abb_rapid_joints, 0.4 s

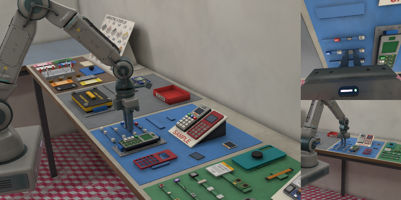R joints -16 25 -16 115 10 41 -24, 509 21 27, 0 0 -100, 30 -95 0, 13. Torso joints 410. Base. Camera 404 -1283 631, 13 92 -36, 98 -17 -7
MoveAbsJ [-15.8,24.9,-15.8,114.8,9.8,41.4,-23.5], vmax, fine, tool0;
g_MoveTo 13.0;
Set_torso [410.3];
Set_base [0.0,0.0,0.0];

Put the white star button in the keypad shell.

MoveAbsJ [-11.7,19.4,-17.5,116.0,7.9,45.5,-28.0], vmax, fine, tool0;
g_MoveTo 11.0;
